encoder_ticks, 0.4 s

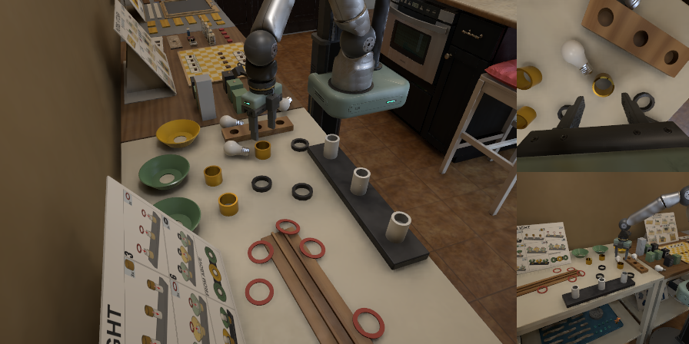R joints 77 28 25 102 -14 52 -78, 312 -429 910, 1 0 -100, -53 85 0, 62. Torso joints 455. Base. Camera 1051 -658 1424, -73 21 -65, 30 95 -3
2927,2370,2335,3214,1886,2642,1159,62,455,0,0,2048

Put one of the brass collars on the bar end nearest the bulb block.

2923,2380,2320,3222,1878,2621,1179,62,455,0,0,2048
